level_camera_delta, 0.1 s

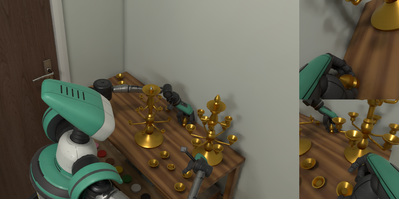R 219 1258 1155, -40 86 31, 58 -3 82, 38, tips 15 11 125, 15 83 125, 6 44 74, -10 40 66, -21 39 60. L 236 1318 1522, 1 100 0, -100 1 9, 21, tips 15 -27 124, 24 -64 125, 6 -62 124, -10 -40 59, -21 -40 54. Base. Camera 1336, 2 61 79, 100 -4 0

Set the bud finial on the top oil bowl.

R500500500500500500499t500500500i500500500m500500500r500500500l500499500 L499494500500498500485t502488497i499508498m500505498r500499498l500499499 B500500500
